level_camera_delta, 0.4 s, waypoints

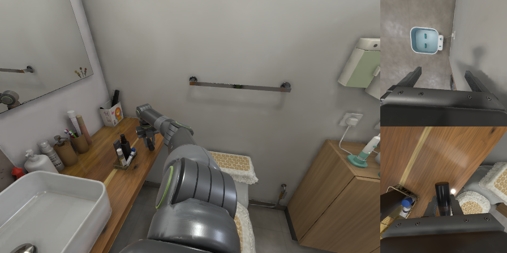R -222 591 706, -2 100 3, 89 0 46, 31. L -623 515 -404, 0 100 0, 19 0 98, 110. Camera 636, 0 56 83, 100 0 0

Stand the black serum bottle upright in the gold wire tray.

R490474461525495518487 L501499500500500500500
